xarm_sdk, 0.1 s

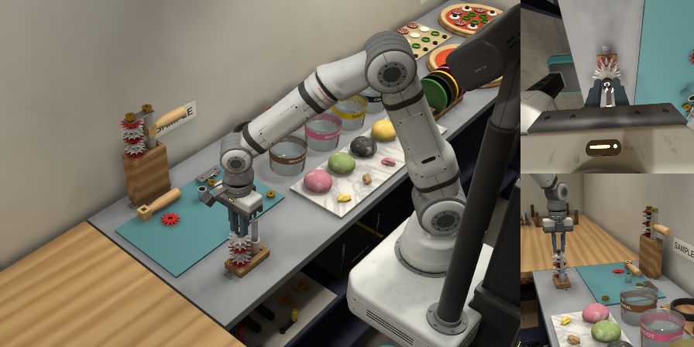R 401 313 135, -1 0 -100, 100 2 -1, 20. Base. Camera -379 1094 1190, 53 -58 -63, -74 -68 0
arm.set_servo_cartesian([400.8, 313.5, 134.9, -179.7, 0.1, 91.1])
arm.set_gripper_position(155)
base.move(0.0, 0.0, 0.0)

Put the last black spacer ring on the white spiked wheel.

arm.set_servo_cartesian([400.6, 313.5, 132.3, -179.7, 0.1, 91.2])
arm.set_gripper_position(121)
base.move(0.1, 0.0, 0.0)
